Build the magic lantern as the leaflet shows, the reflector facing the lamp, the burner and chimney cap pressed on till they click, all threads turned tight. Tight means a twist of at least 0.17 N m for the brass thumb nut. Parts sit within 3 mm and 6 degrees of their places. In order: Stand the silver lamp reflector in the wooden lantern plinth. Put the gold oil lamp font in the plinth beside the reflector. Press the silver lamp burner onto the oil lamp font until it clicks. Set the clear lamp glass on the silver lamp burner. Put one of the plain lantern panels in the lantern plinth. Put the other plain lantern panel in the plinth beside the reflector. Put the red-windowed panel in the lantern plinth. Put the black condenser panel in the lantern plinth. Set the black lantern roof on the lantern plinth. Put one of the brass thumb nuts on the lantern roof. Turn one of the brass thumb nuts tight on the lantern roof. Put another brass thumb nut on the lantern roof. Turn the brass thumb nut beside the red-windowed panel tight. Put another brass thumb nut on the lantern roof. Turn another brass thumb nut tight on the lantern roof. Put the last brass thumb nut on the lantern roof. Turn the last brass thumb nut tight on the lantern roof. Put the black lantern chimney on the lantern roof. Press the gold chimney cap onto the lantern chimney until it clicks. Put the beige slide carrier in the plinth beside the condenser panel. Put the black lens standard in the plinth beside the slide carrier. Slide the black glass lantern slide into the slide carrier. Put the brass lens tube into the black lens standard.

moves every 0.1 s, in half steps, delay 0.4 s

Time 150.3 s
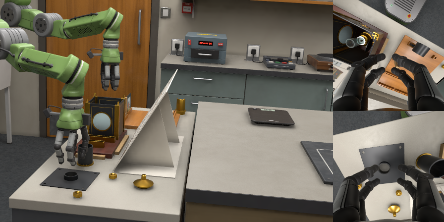C514 R442623563500600501521499598043t519471647i518529647m482529647r482471647e383548610 L455595693500600498455502589014t518515646i518485646m482485647r482515647e384542728

L500530622503450500500e491516528
Re506492497 L500528622503460500500e497520528
L501524615503468500500
L501516598501478499500
L500510579501486499500
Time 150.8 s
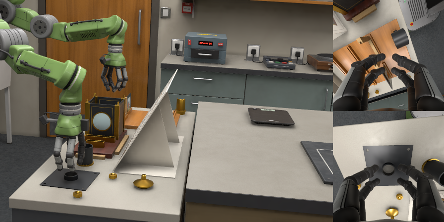C514 R442625561500600500516500599043t519471647i518529647m482529647r482471647e383548610 L455603727500600499411500546014t518515646i518485646m482485647r482515647e379545738

L500504554501492499500
L499500533
L497500514
hold
hold
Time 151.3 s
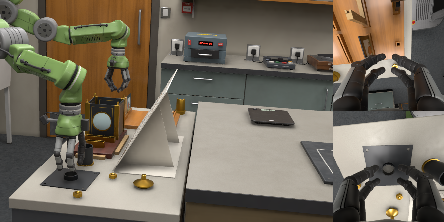C514 R442625561500600500516500599043t519471647i518529647m482529647r482471647e383547610 L456608753500600499403500524014t518515646i518485646m482485647r482515647e379547744

hold
L499498501500498500500
hold
L499500501500500500500
R497496500
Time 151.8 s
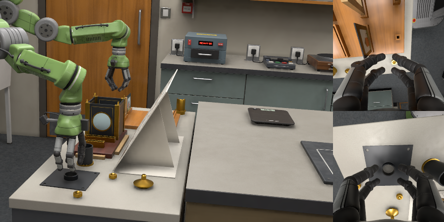C514 R442625561500600500516500599043t519471647i518529647m482529647r482471647e383547610 L456609756500600500403500523014t518515646i518485646m482485647r482515647e379547744

hold
hold
R499506501
R501516501
R501526501
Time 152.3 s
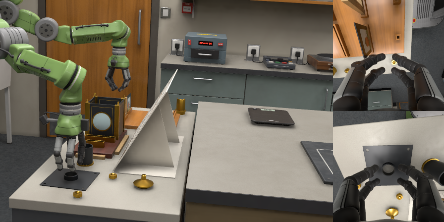C514 R442625561500600500516500599043t519471647i518529647m482529647r482471647e383547610 L456609756500600500403500523014t518515646i518485646m482485647r482515647e379547744

R500534500t500503500i500497500m500498500r500502500
R500530500t500504499i500493498m500494499r500507499
R499518501t500502500i500498500m500498500r500502500
R499508501
hold
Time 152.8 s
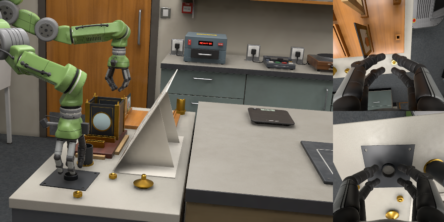C514 R442630561500600500516500599042t519471647i518529647m482529647r482471647e385548609 L456609756500600500403500523014t518515646i518485646m482485647r482515647e379547744

R497500503
Rt500503500i500498500m500498500r500502500
Rt500508500i500492500m500492500r500508500
Rt500504500i500498500m500498500r500502500
Rt500508497i500486496m500487496r500513496
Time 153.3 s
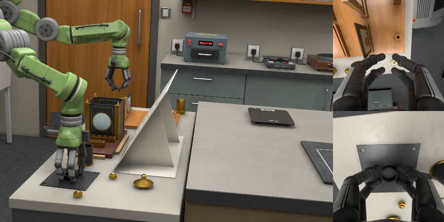C514 R442633561500600500516500599036t519474647i518525646m482526646r482474646e385549608 L456609756500600500403500523014t518515646i518485646m482485647r482515647e379547744

Rt500520492i500470487m500471487r500529487 L497498500
Rt500526487i500462480m500463480r500537480
Rt499525488m500467483r500534482
R497498500500500500500t498525488i500464480m500469483r500533482
Ri500463479m500469482r500534480
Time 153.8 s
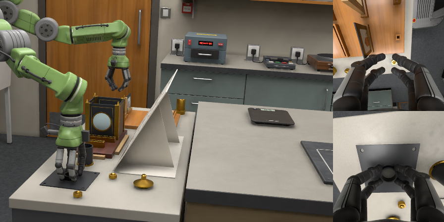C514 R442633561500600500516500599022t519481645i518519645m482518645r482481645e385549608 L456609756500600500403500523014t518515646i518485646m482485647r482515647e379547744

Rt498525487i500462478m500468481r500535480
R499498501m500467481r500536479
R499496501t497526486i500461476m500466480r500537478
R499486501m500465479r500538477
R499472504i500460476
R497448511500498500500
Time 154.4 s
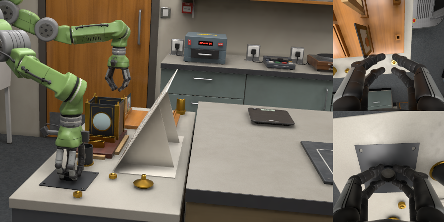C514 R442634561500600500516500599018t521484645i518517645m482515644r482484645e385549608 L456609756500600500403500523014t518515646i518485646m482485647r482515647e379547744

R497424520500494500500
R497410545500486500500
R497404571500476503500
R498410589500464503500
R501422600501454501500
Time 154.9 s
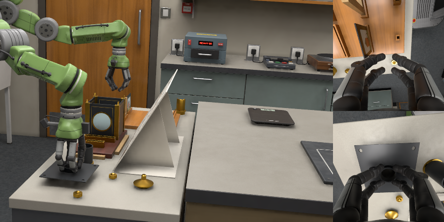C514 R442623563501600500514500599018t521484645i518517645m482514644r482484645e382547611 L456609756500600500403500523014t518515646i518485646m482485647r482515647e379547744

R503432610501442501500
R505440616501432501500
R507450617503424503500
R505456619503418503500e489496537 Le503498500
R505464622501418501500i501460476m501465479r501538477e490506535
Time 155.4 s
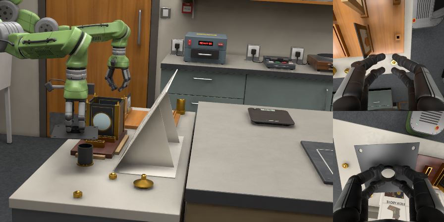C514 R442599590501600499470501596018t521484645i518517645m482514644r482484645e374543625 L456609756500600500403500523014t518515646i518485646m482485647r482515647e379547744

R507470626501420501500i501460476m501465479r501538477e494508534 Le501498501
R505476627501428501500i501460476m501465479r501538477e499500533
R504484629501436501500i501460476m502465479r501538477e500504531 Le501496501
R501492629503450500500i502460476m502466479r502538476
R498500623503462500500i502460476m502466479r502538476
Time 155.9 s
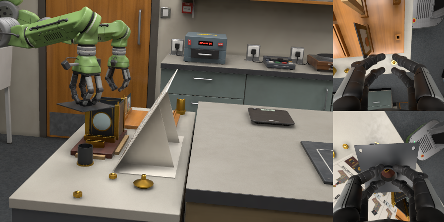C514 R445589624500600499413501550018t521484645i518517645m482514644r482484645e370542636 L456609756500600500403500523014t518515646i518485646m482485647r482515647e379547744

R497504607503472500500i502460476m502466479r502538476
R496508586503480500500i502460475m502466479r502538476
R494510559i502460475m502466479r502538476
R496506535503496500500i502460476m502466479r502538476
R496504516i502460476m502466479r502538476
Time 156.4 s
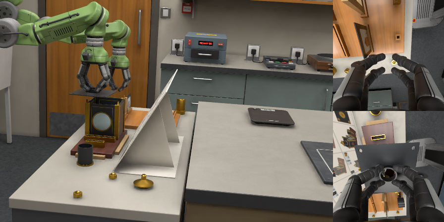C514 R445588653500600499401500515018t521484645i518517645m482514644r482484645e370543645 L456609756500600500403500523014t518515646i518485646m482485647r482515647e379546744

Ri502460475m502466479r502538476
Ri502460475m502466479r502538476
Ri502460475m502466479r502538476
R497498500i502460475m502466479r502538476
Ri502460475m502466479r502538476
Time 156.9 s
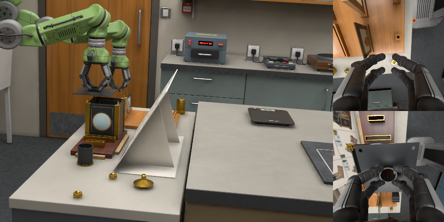C514 R444590662500600500401500510018t521484645i518517645m482514644r482484645e371544647 L456609756500600500403500523014t518515646i518485646m482485647r482515647e379546744

R501498499i502460475m502466479r502538476 Le503488500
R510496496i502460475m503466479r502538476
R523496492i503460475m503466479r503538476
R537498489503502500500i503460475m503466479r503538476
R540500489i503460475m503466479r503538476
R530504490501502499500i503460475m503466479r503538476
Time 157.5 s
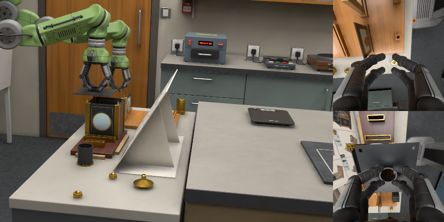C514 R445590662500600500401500510018t521484645i518517645m482514644r482484645e372543647 L456608756500600500403500523014t518515646i518485646m482485647r482515647e380545744

R517508494501502499500i503460475m503466479r503538476
R506512497t496526486i503460475m503466479r503538476
R497510497i503460475m503466479r503538476
Ri503460475m503466479r503538476
Ri503460475m503466479r503538476
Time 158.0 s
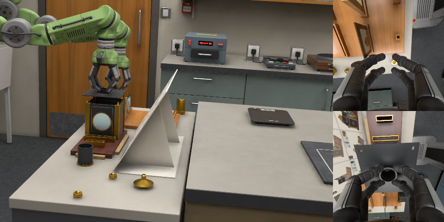C514 R454591660499600502401499512018t521484645i518517645m482514644r482484645e380543647 L456609756500600500403500523014t518515646i518485646m482485647r482515647e379545744

Ri503460475m503466479r503538476
Ri503460475m503466479r503538476
Ri503460475m503466479r503538476
Ri503460475m503466479r503538476
Ri503460475m503466479r503538476
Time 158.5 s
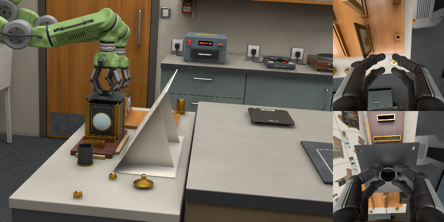C514 R454593660500600502401499512018t520484645i518517645m482514645r482484645e379544647 L456609756500600500403500523014t518515646i518485646m482485647r482515647e379545744

Ri503460475m504466479r503538475
Ri503460475m504466479r503538475
Ri503460475m504466480r503538476
Ri504460475m504466480r504538476
Ri504460475m504466479r504538475
R497500497i504460475m504466479r504538475
Ri504460475m504466479r504538475
R499502499i504460475m504466479r504538475
R499504499i504460475m504466479r504538475
R499506499i504460475m504466479r504538475
R497506500i504460475m504466479r504538475
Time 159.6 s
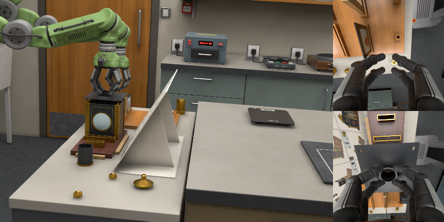C514 R454593659500600502401499512018t520484645i518517645m482514645r482484645e379544647 L456609756500600500403500523014t518515646i518485646m482485647r482515647e379545744

R497508500i504460475m504466479r504538475
R496510499i504460475m504466479r504538475
R497506497i504460475m504466479r504538475
R499504499i504460475m504466479r504538475
Ri504460475m504466480r504538475
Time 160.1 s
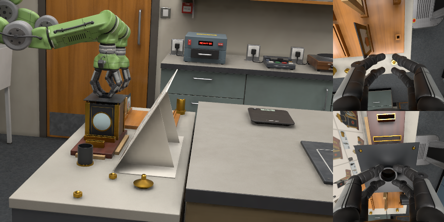C514 R455595659500600502401499512018t520484645i518517645m482514645r482484645e379545647 L456609756500600500403500523014t518515646i518485646m482485647r482515647e379545744

Ri504460475m504466480r504538475
Ri504460475m505466480r504538475
Ri504460475m505466480r504538475
R497500500t498520490i503468483m503473486r503530483
Rt499507498i501488496m501490497r501511496
Rt500499500i500500501m500501500r500499500
Ri500501500m500501500r500499500
Rt499499500i500501500m500501500r500499500
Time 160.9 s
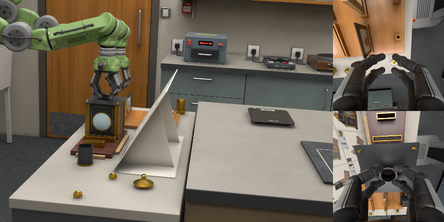C514 R455596659500600502401500512019t521483645i518518645m482515645r482484645e379546647 L456609756500600500403500523014t518515646i518485646m482485647r482515647e379545744

Rt499498500i500502500m500502500r500499500
Rt499494500i500506500m500507500r500494500
Rt498490501i500509501m500512501r500490501
Rt498489501i500511501m500512501r500490501
Rt498490501i500510501m500506501r500494501
R496496499t499492501i500510501m500503500 L499502501
R496486499 L497510508
R499472496t500503500i500497501m500496500r500505500 L493520518500496500500
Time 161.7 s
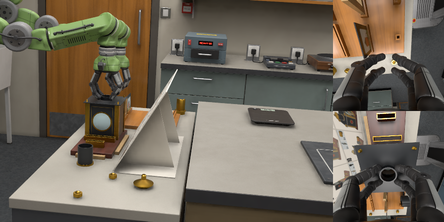C514 R455596659500600502401500512035t519474646i518525645m482525646r482475646e379546647 L456609756500600500403500523014t518515646i518485646m482485647r482515647e379545744

R496458487t501512500i500489500m500490500r500510500 L490536533500490500500
R490452470t501512500i500488500m500489500r500512500 L489550542501486499500
R480458438t500512500i500487500m500489500r500505500 L486556545501484499500
R472470409500504500500t500505500i500489500m500496500r500506500 L486548540501486499500
R465490388500512500500t500505500i500494500m500496500 L489532528501492499500
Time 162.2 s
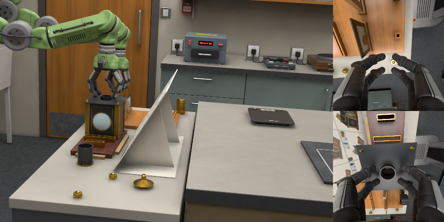C514 R454592659500600502401500512049t518468647i518532647m482528646r482473647e379543646 L455612759500600500402500521014t518515646i518485646m482485647r482515647e379547745

R462506377499526501500t500504499i500495498m500495499r500506498 L493518516501496499500
R462516374497542503500t500516494i500480491m500478491r500521491 L496506504
R462516374496548501500t500502500i500499500m500500501r500500501
R461512375496540501500t500505499i500492498m500493498r500507498e486502472
R464506384496526501500t500494503i500509504m500508503r500492503e493494473
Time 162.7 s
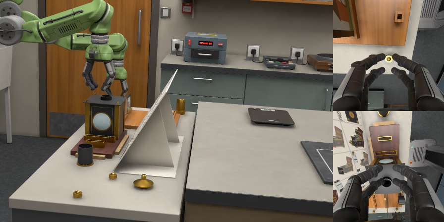C514 R448585637501600503402500519019t518482647i518516647m482516646r482484647e372541639 L452625770500600500400500510014t518515646i518485646m482485647r482515647e379551748

R468500400 Le501504501
R475498421
R483498446
R490500470
R494500489499502501500
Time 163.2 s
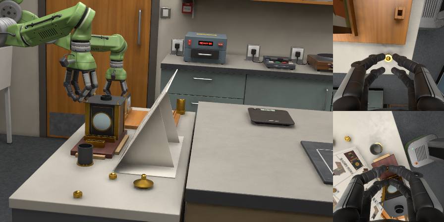C514 R438588604500600501413500550007t518487646i518510645m482510645r482490645e368542632 L452625770500600500400500509014t518515646i518485646m482485647r482515647e379551748

L499500501
hold
hold
hold
hold
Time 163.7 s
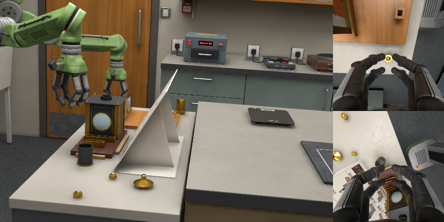C514 R435588594500600500414500550014t518485647i518515647m482514646r482485647e369541629 L452625770500600500400500509014t518515646i518485646m482485647r482515647e379551748

L499498499
L500498497
hold
L497500500
hold
hold
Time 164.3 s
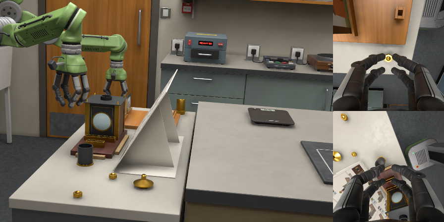C514 R435588594500600500414500551014t518485647i518515647m482514646r482485647e369541629 L452625769500600500400500509014t518515646i518485646m482485647r482515647e379551747

L499504501
L499512501
L499524501
L499534501
L499530501
L497522500
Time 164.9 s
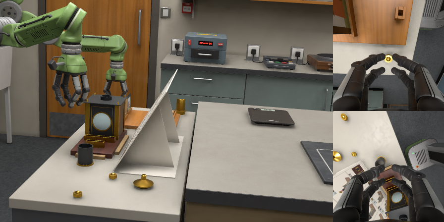C514 R435588594500600500414500551014t518485647i518515647m482514646r482485647e369541629 L452627770500600500400500509014t518515646i518485646m482485647r482515647e379551748

L497510500
L497502500
hold
Lt500499500i500501500m500502500r500498500
Lt500496500i500504500m500505500r500495500
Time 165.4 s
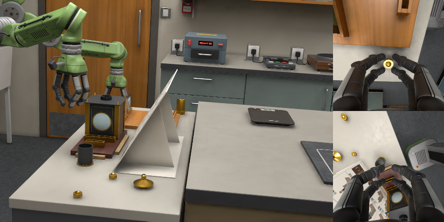C514 R436588594500600500414500551014t518485647i518515647m482514646r482485647e369541629 L452634770500600500400500509014t518515646i518485646m482485647r482515647e380553748

hold
Lt500496500i500504500m500505500r500495500
Lt500496500i500504500m500505500r500495500
Lt500496500i500504500m500505500r500495500
Lt500496500i500505500m500505500r500496500
Lt500496500i500505500
